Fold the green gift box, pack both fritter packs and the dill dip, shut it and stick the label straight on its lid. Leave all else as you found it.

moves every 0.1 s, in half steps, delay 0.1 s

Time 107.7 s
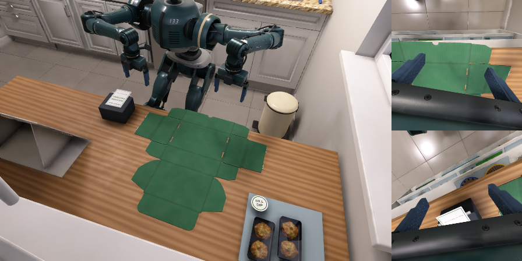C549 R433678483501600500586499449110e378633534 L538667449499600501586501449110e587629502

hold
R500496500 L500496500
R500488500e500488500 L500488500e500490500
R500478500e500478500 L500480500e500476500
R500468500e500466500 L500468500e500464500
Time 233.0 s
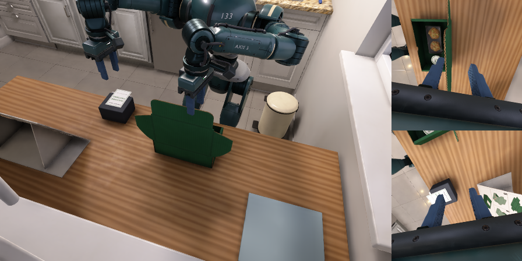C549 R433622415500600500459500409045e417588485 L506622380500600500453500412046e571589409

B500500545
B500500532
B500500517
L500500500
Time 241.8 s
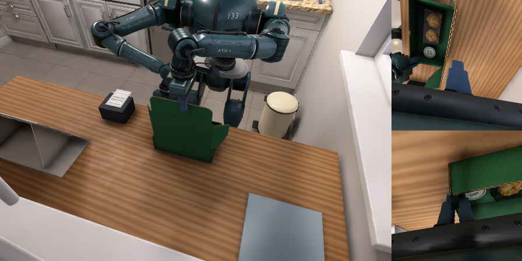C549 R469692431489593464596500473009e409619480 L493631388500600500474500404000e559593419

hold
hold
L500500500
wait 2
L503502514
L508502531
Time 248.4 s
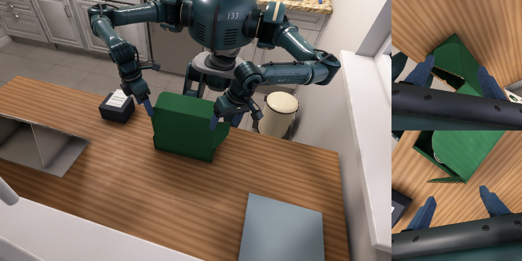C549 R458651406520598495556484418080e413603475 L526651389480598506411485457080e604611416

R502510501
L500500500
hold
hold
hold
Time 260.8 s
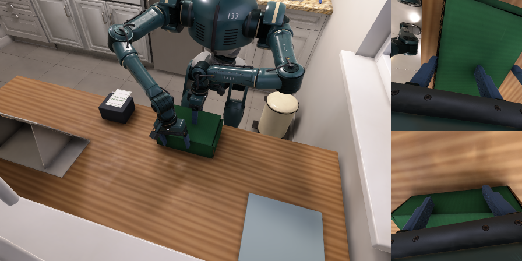C549 R484692398520598494406521527090e432613458 L506683430497599490472490405069e578618413

L502482501469500510500
L498486499466500511500e485482501
L497492497469500510500e483486500
L498492495476500508500e485488501
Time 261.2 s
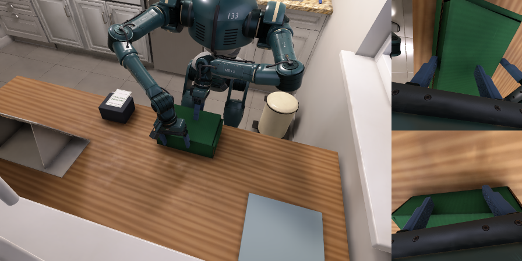C549 R485691398520598494406521527090e432612458 L507680430491594468473467410068e577615413

L497492490485500505500
L496490488490500503500
L497484490
L498480493
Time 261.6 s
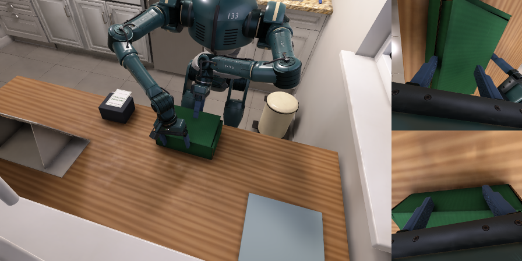C549 R485691398520598494406521527090e432612458 L506678428487589456475454415068e575613413

L499474491
L498472489503500499500
L496468488505500498500
L496466488505498498500
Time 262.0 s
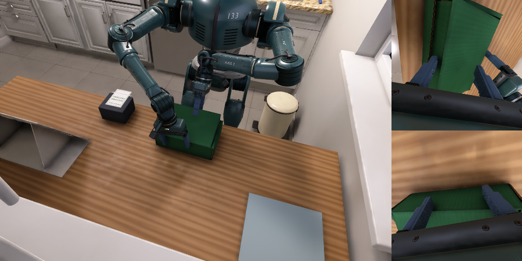C549 R484691397520598494406521528090e432612458 L506673427487589456475454415068e576610413

L498460493505498498500
L501454503507500498500
L505448515509500499500
L509446527509500499462
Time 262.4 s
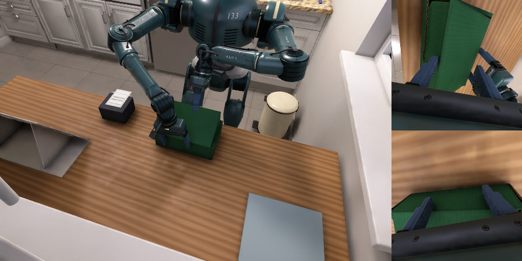C549 R484691397520598494406521528090e432612458 L505665426489591461475459412068e578605413

L519456547512500502500
L529472566515500506460
L536490575516500508460e523496500
L536508575516502510460
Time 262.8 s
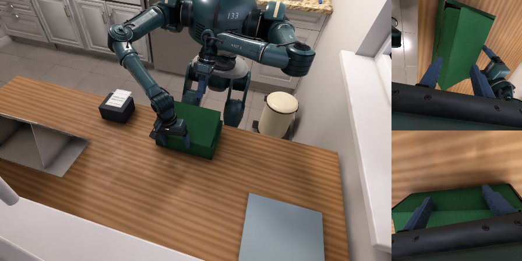C549 R485692397520598494406521528090e432612458 L509655436487594468475466409047e581602414

L528518562511502510463
L522520544510500508500
L513514524
L504506508
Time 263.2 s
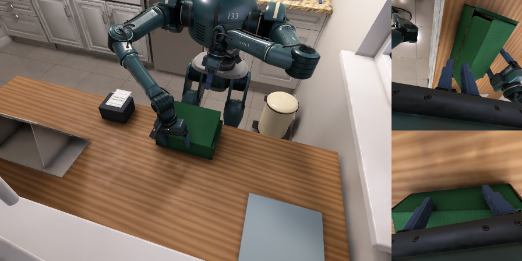C549 R485692398520598494406521528090e432613458 L516658448480595477477472407011e584604413

hold
hold
L495518490494502498500
L491536478489502496500
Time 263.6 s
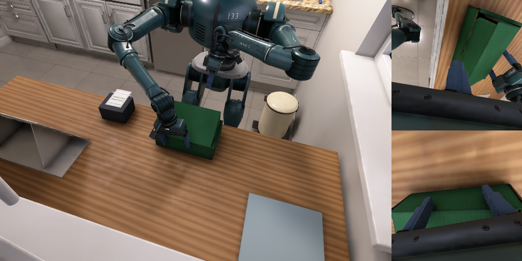C549 R485692398520598494406521527090e432612458 L516658449480595477477473407000e585605413

L486556463482500491500
L482566455479500488500
L482558455483500489500
L484540458488500493500
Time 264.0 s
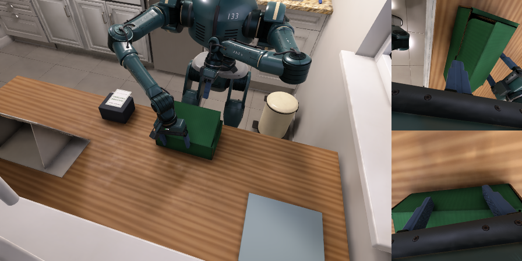C549 R485692398520598494406521527090e432612458 L514669442485593467474464410000e579609413

L490518464
L493500474
L494482481
L494472483503500499500
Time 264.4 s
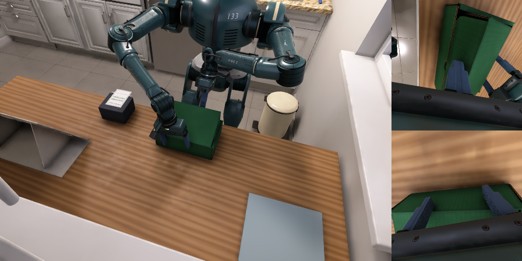C549 R485692398520598494406521527090e432612458 L511674435488592462473460412000e577611413

L494466483505500498500
L494464481507500498500
L494464481507500498500
L497464484507500498500
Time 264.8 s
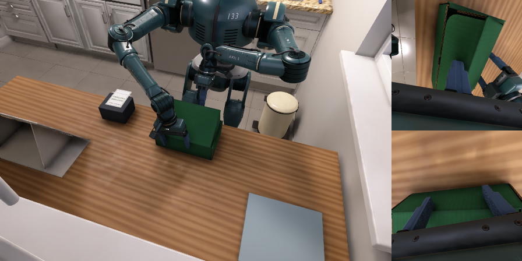C549 R484691397520598494406521528090e432612458 L510667432489593465472464411000e580607413

L503468503508500501500
L512472526509500505500e516486502
L519480547509500510500e518488502
L523488560509500510500
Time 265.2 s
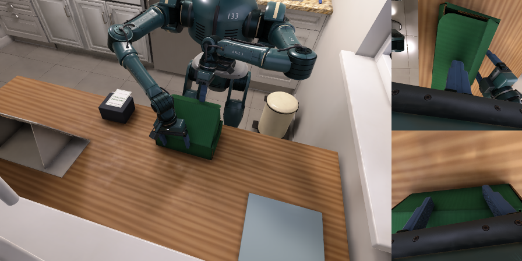C549 R484691397520598494406521528090e432612458 L511661433489595471472469409000e583603413

L525508567509500512500
L525528567509500512500
L517540551505500508500
L510540531
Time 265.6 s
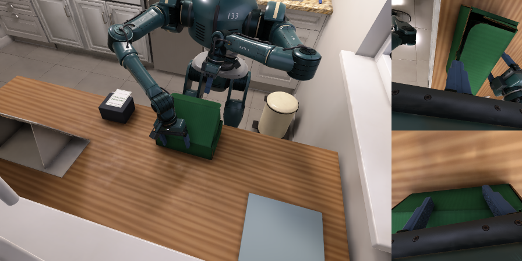C549 R485692398520598494406521528090e432612458 L516662446481595477475472407000e586605413

L503526514
hold
hold
hold
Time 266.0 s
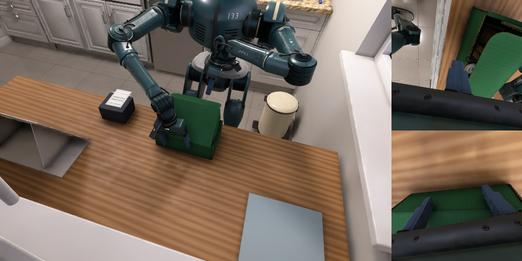C549 R485692398520598494406521527090e432612458 L517667450479595478475473407000e584609413

R498490493 L500504496
R493476485500500500485 L501510492
R486456476498498499500 L501518485
R475440476497492501500 L502522482497500501500
R457428484495478502500 L501524481
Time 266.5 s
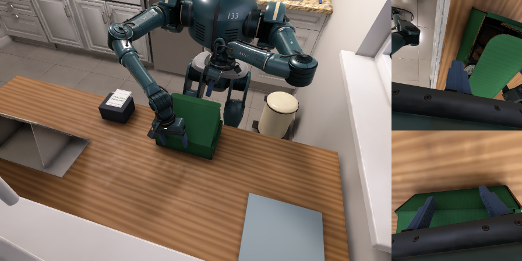C549 R483687395520598494406521527076e432611458 L517669448479595478475473407000e586611413

R443422498493464502500 L501524481
R432430516492454504500 L501518481
R429444529492446505500 L499512478498500499500
R425460543490438505500 L497504480
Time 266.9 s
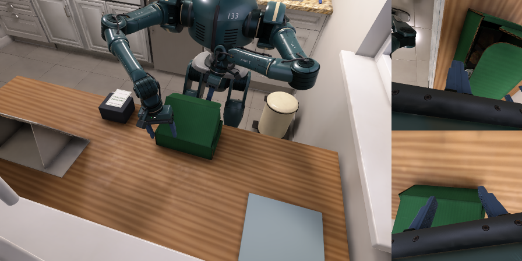C549 R472671394520598494402520503075e426604463 L517674444479595477476472407000e589613413

R423472553490434505500 L495494479
R426478562489432507500 L496478477
R435484568489434507500 L497464473502500501500
R453490576490438509500 L498456471503500499500
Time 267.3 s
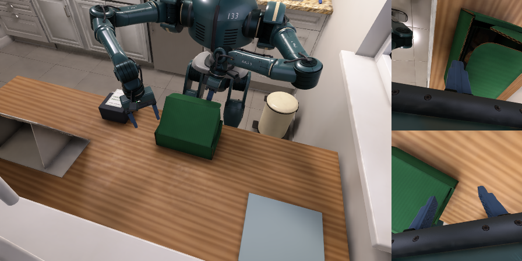C549 R456664405518598494411514456075e413602475 L516673440479595476475471407000e591612413

R475496585490442511500 L497454469503500499500
R501502601490448511500 L493454466505500498500
R522508608490454511500e467496571 L492458465505500498500
R535512607490458511500e475498561 L490460464505500498500
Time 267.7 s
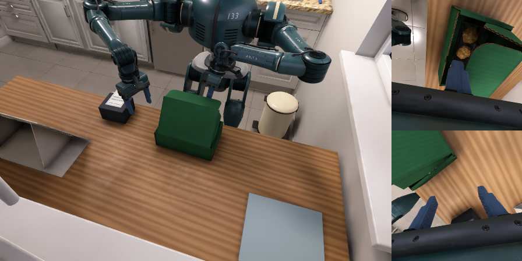C549 R450663423513599492437502422075e403602491 L515663433479596479475474407000e595607414

R543516597491462512500e485502541 L489460462507500498500
R550520572494470511500e497500509 L489464462507502498500
R562526546496476511500 L488466457507502498500
R571532515500486511500 L487470455507500498500
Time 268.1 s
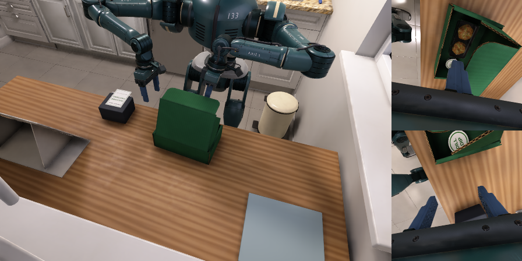C549 R458666443507599488462491408075e399602500 L513655426481597484474479406000e596603415

R577536494503492510500 L485474454508500496500
R578536484503496510500 L486478452506500496500
R573532482501498509500 L488480453505500498500e487488500
R552522487500498506500 L489484462504502500500
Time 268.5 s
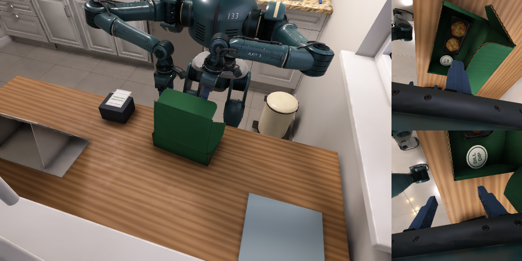C549 R474673444499599488470489405075e408602482 L510649416483598490473485405000e594602414

R526512493 L493490474504502500500
L494494487
L498498495
hold
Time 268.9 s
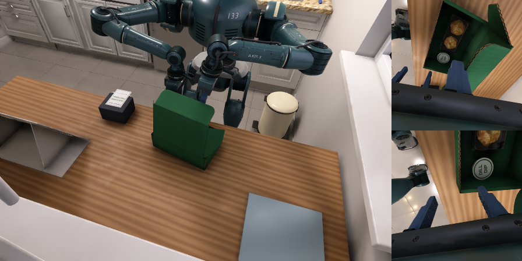C549 R482677442497599488471488405075e415603473 L508646410483598493472489405000e592600414

hold
R507506494503508499460
R514514486507516498460
R520522480510522497460
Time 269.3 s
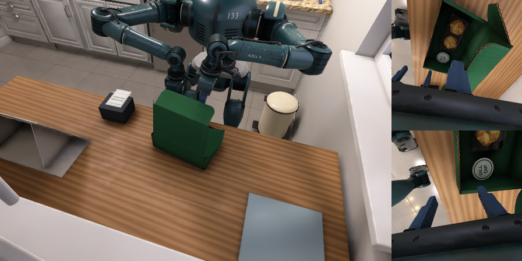C549 R482677441497599490467489406070e415603472 L508646410483598493472488405000e592600414

R522530476510524495465
R514544484508518496500e523522477
R507554492504510500460
R503546497501502498462
